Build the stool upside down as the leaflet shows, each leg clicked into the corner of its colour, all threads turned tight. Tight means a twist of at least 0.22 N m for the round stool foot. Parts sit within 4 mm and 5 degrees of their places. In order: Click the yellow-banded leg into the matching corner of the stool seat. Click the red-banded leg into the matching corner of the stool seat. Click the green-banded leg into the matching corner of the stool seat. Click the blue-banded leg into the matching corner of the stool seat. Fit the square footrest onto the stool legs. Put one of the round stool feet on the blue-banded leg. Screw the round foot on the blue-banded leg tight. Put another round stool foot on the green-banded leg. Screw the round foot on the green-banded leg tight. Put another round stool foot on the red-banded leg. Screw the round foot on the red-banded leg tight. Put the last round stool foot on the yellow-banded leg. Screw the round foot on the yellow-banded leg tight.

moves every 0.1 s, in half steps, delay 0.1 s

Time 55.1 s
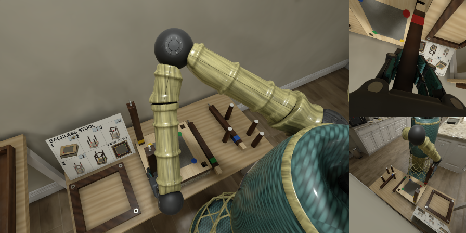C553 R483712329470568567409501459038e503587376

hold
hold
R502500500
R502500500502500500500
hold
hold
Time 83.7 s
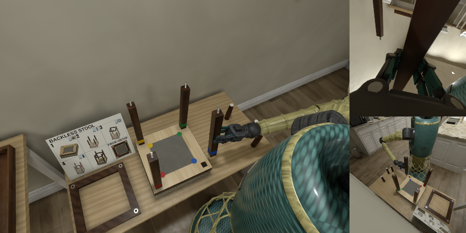C553 R555705371409472470533495406038e719674397

R475516455505486511500e474572481
R482512470503490506500e482552482
R490506485e491526489
R497502496500498500500
hold
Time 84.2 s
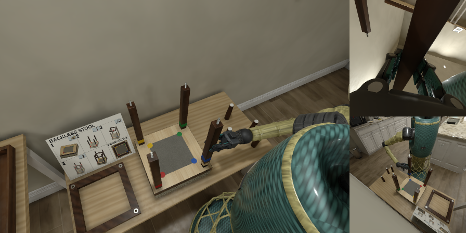C553 R550708363414466462541500409038e713691393

hold
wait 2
R500500500
hold
R500500500
hold
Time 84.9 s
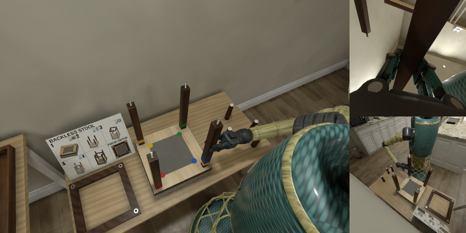C553 R550709363414466461541500409038e713691393

hold
R500500498
R500506498
R502512498
R502512498
R500512498
R498512498
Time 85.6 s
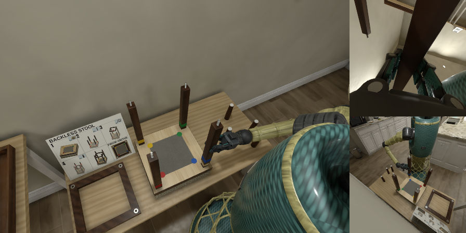C553 R550711363414466461541500409038e713691392

R498510500
R498506500
hold
hold
hold
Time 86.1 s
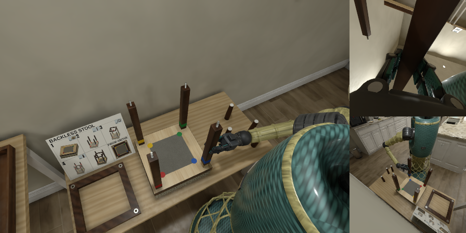C553 R550714363414466461541500409038e712693392

R500510498
R500524498
R500532500
R500530500
R498526500
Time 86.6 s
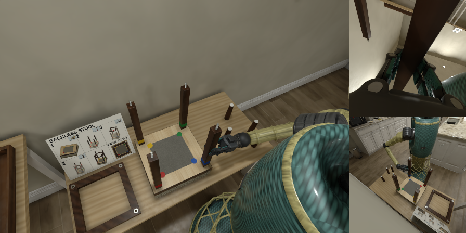C553 R550719363414466461541500409038e712695391

R498520498
R498516500
R500514500
R500516498
R500520500
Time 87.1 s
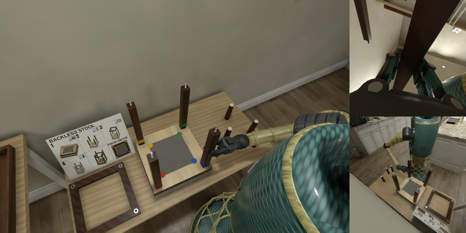C553 R550723363415465461541500409038e711698389

R500522502
R500518500
hold
hold
R500506500e500486514
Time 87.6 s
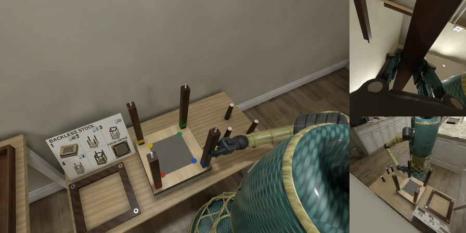C553 R550724363415463462541500409038e710700388

R500500500e502484514
R500498500
hold
R500498498
hold
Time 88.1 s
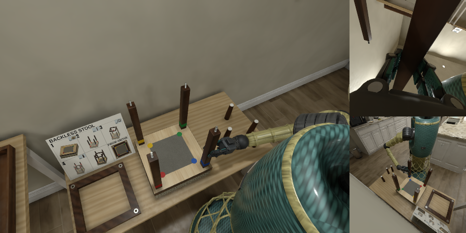C553 R550724363415465462541500409038e710698390

hold
R500496498
R500494498
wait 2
R500498498
hold
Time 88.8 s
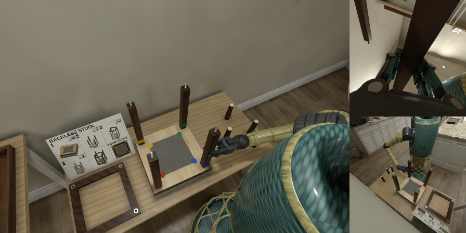C553 R550724363414466462541500409038e710698390

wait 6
R500500500500500500530
hold
hold
hold
R504500500
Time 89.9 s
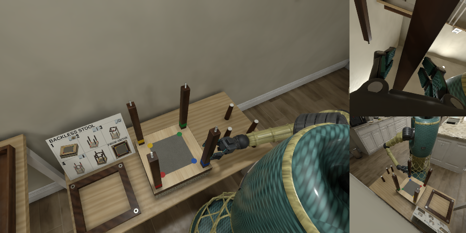C553 R550724363414466462541500409068e710698390

R523504509
R542508519
R552508533498502498500
R549506542495504491500
R528494552492508483500
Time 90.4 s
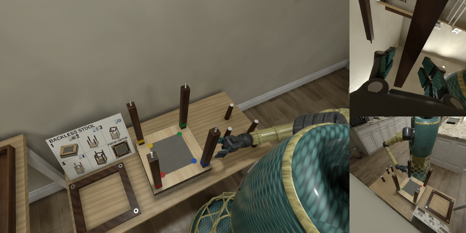C553 R558725367414466462540499409068e715691390

R505482561487514476500e522438517
R490474563483516472500e518442516
R484472565484516470500e517446512
R482472564484516470500e515452508
R482470564484518470500e513454508
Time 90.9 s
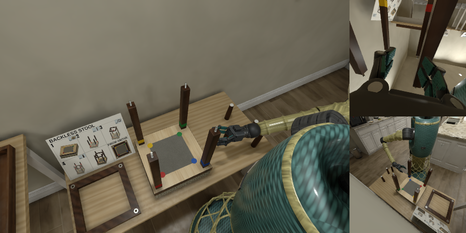C553 R560721383405484475528480406068e721674394

R482470562484518470500e511456509
R482470564486518470500e507458511
R482468568488520470500e505462511
R479466572488522470500
R475462575492524471500
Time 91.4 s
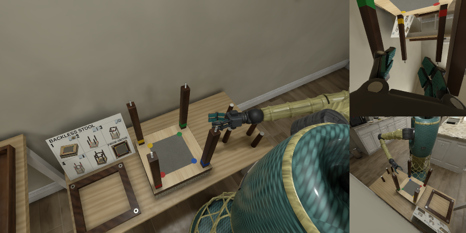C553 R555713401401509490505463407068e723661399

R472456577493524471500
R472454581497526471500
R472454583501526472500
R470450583503528472500e469510541
R468444583505528472500e455506553
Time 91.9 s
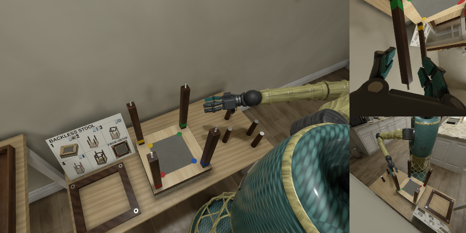C553 R548703422407535510475461411068e719656406

R470438579507528473500e448490564
R473434575505528472500e439468573
R475428570503530472500e436456577
R476422566503530472500e428442580
R479414560503528474500e422430575
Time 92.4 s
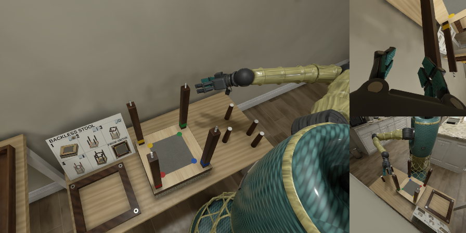C553 R541687443425557533446475420068e704650424

R481408556501528474500e419422571
R484404548501530474500
R487402543501530474500
R489408537499526476500
R490420531498522480500
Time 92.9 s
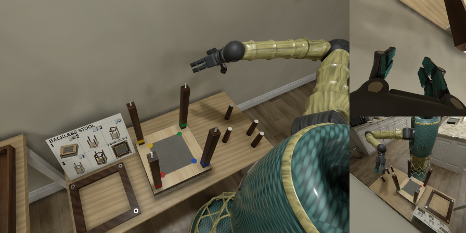C553 R537666456448570548425489435068e684631441

R493440523500518486500
R496458516501512490500
R497478508
R498492502500502498500
hold
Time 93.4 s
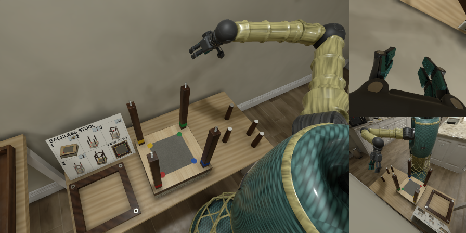C553 R535650463466577554415500447068e673619447

hold
hold
B499500505
B498500513
B497500522
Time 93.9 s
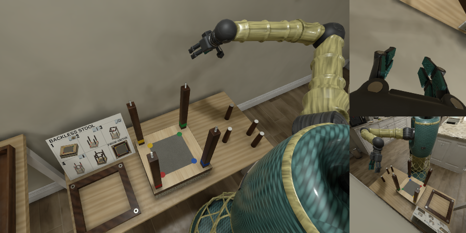C553 R534650463467577554415501447068e671619447

B497500531
R496498498 B495500540
B494500547
B493500554
R499500496 B493500560
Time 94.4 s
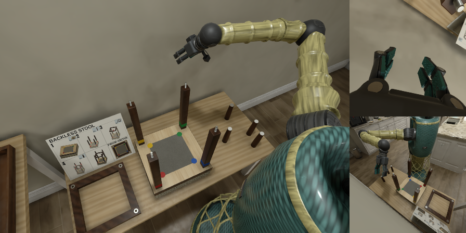C553 R515650454461577550421501438068e651619454

B492499567
B491499572
R498498498 B490499576
B490499578
B490499580
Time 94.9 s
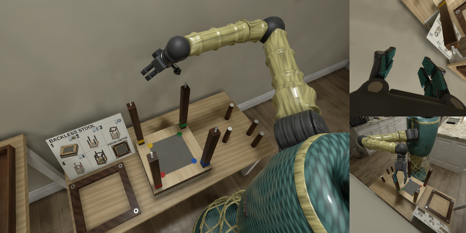C553 R478650425450577540439501421068e607618459

B490499581
B490499582
B489499583
R500498496 B490499580
B491499576
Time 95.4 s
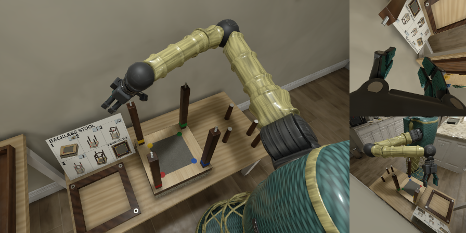C553 R440650374440577521468501405068e555618450

B491499574
B491499569
R502498500 B492500564
B493500557
B493500551
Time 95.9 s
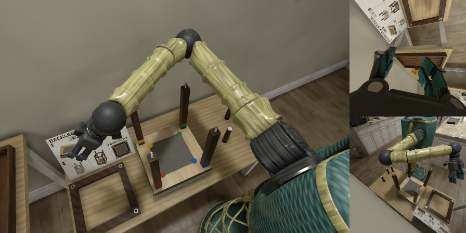C553 R423650325436577504495501400068e514618429

R502500500 B494500544
R504498502 B496500536
B497500528
B498500519
B499500510
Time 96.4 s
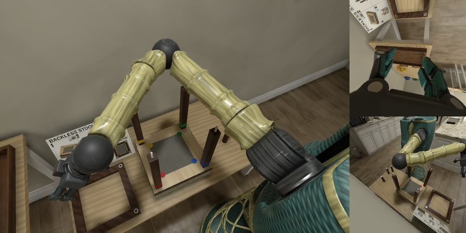C553 R420650296437577494510501401068e494618413

R502498502
hold
hold
hold
hold
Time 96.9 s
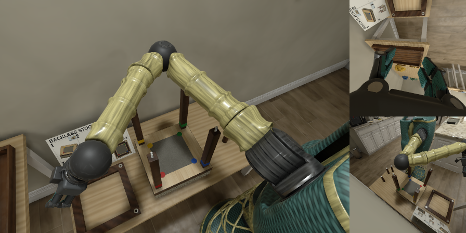C553 R420650293437577493512501401068e492619411

R496516514498502498500
R490538529497506496503
R484558544493510493503
R479568554491510491500
R477576560491512489500
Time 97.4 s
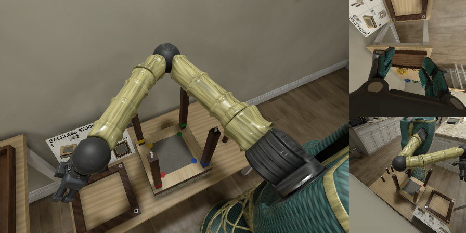C553 R418657298439579493508498400071e496624414

R478578562491512489500
R478580562491512491500
R479578560491514491503
R477580558491514489500
R476580551492514487500
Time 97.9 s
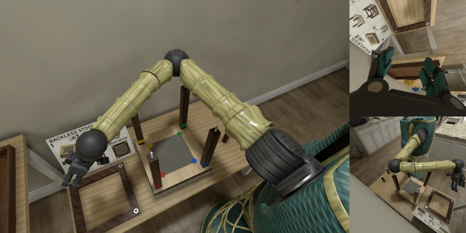C553 R411681317447585493494488401074e506635422

R472584547492516487500
R469588541494518485503
R466590532494520483500
R465590524494522481500
R464588516496522479500
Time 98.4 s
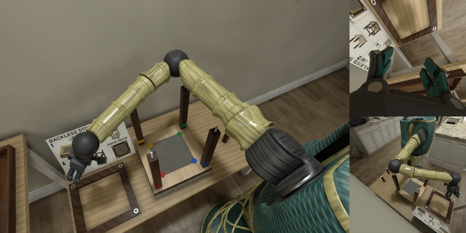C553 R402705328459591494476483404077e505636421

R461590507496524479503
R460590499496524479500
R459590493498524480500
R460588485498526480500e415474419
R461586477496528479500
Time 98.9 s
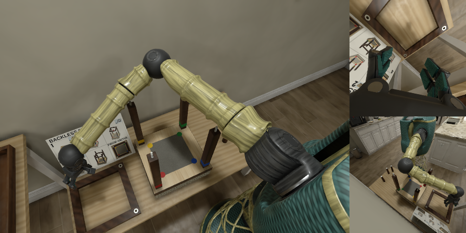C553 R391731329477597499451488413080e487625407

R461586471496530481500
R460584463498530486500
R463584457497530488500
R463580453497530490503
R466576449499530492500
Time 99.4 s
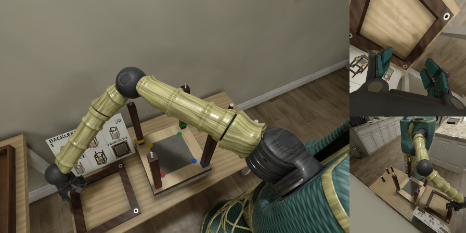C553 R380755320493600500428495431080e465625381

R466574445499530492500
R472566450499528494500
R477556461499524496500
R484538470498518498500
R491524479500512500500
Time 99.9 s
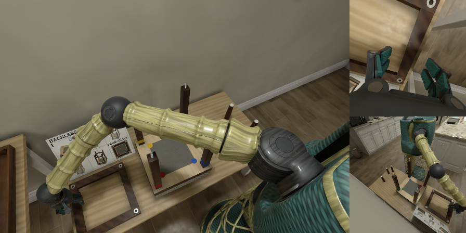C553 R373772309500600500413500450083e453638356

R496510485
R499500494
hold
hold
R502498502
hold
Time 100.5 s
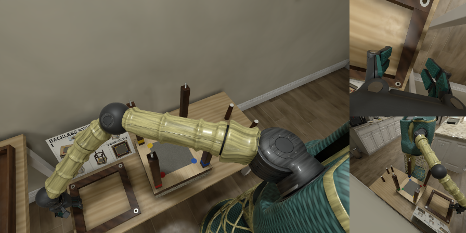C553 R371775305500600500411501455083e452641352

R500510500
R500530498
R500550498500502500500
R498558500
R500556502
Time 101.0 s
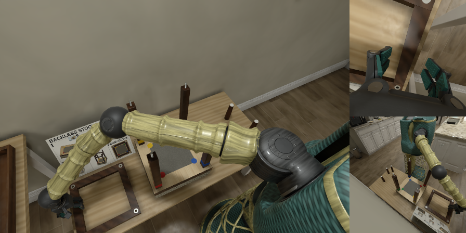C553 R371780305501600500411501455083e452646349

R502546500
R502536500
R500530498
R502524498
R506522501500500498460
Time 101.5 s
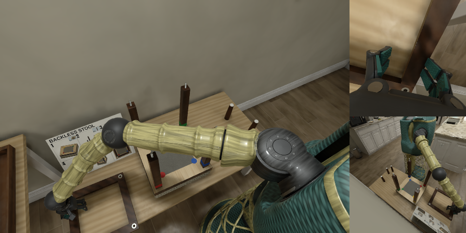C553 R370792306500600500410500456084e452654345

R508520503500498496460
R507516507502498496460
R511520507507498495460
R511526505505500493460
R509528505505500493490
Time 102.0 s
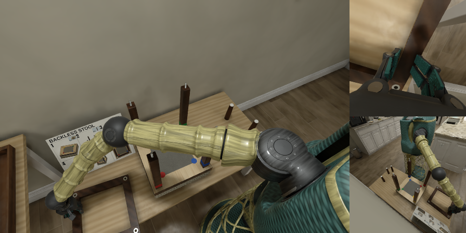C553 R370791305497600498410496456046e452654346

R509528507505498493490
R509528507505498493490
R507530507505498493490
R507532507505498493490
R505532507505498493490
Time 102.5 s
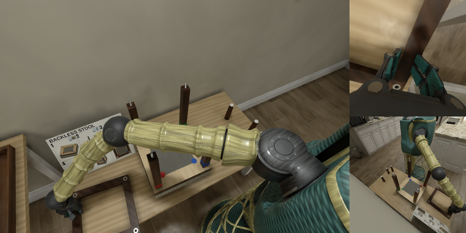C553 R370791305497600498410497456042e452653346

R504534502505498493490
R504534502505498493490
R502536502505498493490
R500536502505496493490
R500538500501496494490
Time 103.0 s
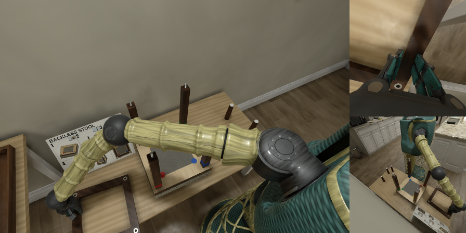C553 R371790305498600499410497457030e452653346

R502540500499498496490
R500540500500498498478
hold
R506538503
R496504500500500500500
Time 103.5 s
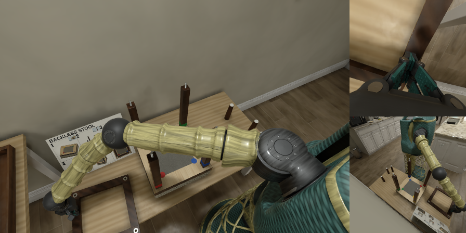C553 R371790305501600500410501456000e452654344

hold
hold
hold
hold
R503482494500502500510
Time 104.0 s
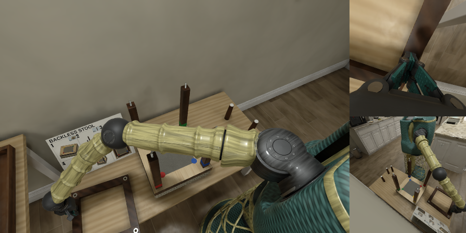C553 R370790305501600500410501456000e451654344

R505462489500504500536
R509454475500506500500
R513458463500508500540
R513464457500508500526
R513468459500510500534
